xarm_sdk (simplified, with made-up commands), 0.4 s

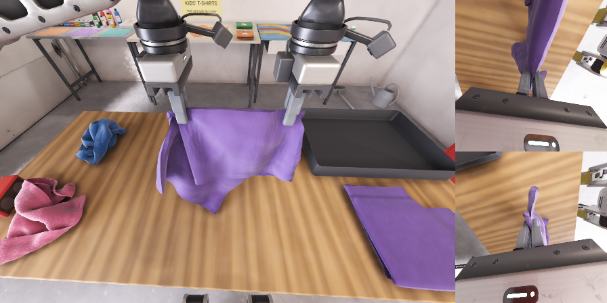R 395 -121 316, -1 0 -100, -100 3 1, 4. L 402 91 316, 0 0 -100, -100 3 0, 7. Base. Head 0 48. Camera 119 0 521, 67 0 -74, 0 -100 0
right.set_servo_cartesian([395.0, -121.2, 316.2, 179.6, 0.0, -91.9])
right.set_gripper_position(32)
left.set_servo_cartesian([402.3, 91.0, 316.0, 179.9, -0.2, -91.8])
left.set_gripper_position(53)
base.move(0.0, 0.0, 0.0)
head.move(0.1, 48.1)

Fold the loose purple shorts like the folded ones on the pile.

right.set_servo_cartesian([409.8, -143.7, 321.0, 180.1, 0.0, -91.9])
right.set_gripper_position(0)
left.set_servo_cartesian([416.7, 67.8, 321.6, 179.9, 0.3, -92.3])
left.set_gripper_position(32)
base.move(-0.1, 0.0, 0.0)
